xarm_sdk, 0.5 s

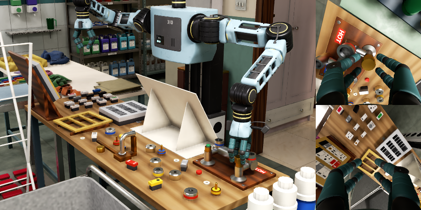R 320 -399 355, 0 0 -100, -71 71 0, 27, tips 19 -22 131, 19 22 131, -19 22 131, -19 -22 131. L 242 573 97, 0 0 -100, 87 50 0, 34, tips 18 25 131, 19 -25 131, -19 -25 131, -19 25 131. Base. Camera 1190 1426 684, -55 -77 -31, -81 58 -1
right.set_servo_cartesian([320.5, -399.4, 355.0, 179.8, -0.1, -134.9])
right.set_gripper_position(207)
right.move_thumb(18.6, -21.7, 131.2)
right.move_index(18.6, 21.7, 131.3)
right.move_middle(-18.6, 21.7, 131.3)
right.move_ring(-18.6, -21.8, 131.3)
left.set_servo_cartesian([241.8, 573.5, 97.2, 179.9, 0.1, 119.7])
left.set_gripper_position(259)
left.move_thumb(18.4, 25.4, 131.1)
left.move_index(18.6, -24.8, 131.1)
left.move_middle(-18.6, -24.7, 131.1)
left.move_ring(-18.6, 24.8, 130.7)
base.move(0.0, 0.0, 0.0)

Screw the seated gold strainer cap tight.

right.set_servo_cartesian([320.7, -399.5, 355.2, 179.8, -0.1, -134.9])
right.move_thumb(18.6, -21.9, 131.3)
right.move_index(18.6, 21.7, 131.4)
right.move_middle(-18.6, 21.7, 131.4)
right.move_ring(-18.6, -21.7, 131.4)
left.set_servo_cartesian([242.0, 574.1, 98.2, 180.0, 0.0, 195.5])
left.set_gripper_position(260)
left.move_thumb(18.7, 25.6, 131.7)
left.move_index(18.6, -25.7, 131.6)
left.move_middle(-18.6, -25.9, 131.4)
left.move_ring(-18.6, 25.1, 130.8)
base.move(-0.1, 0.1, 0.0)
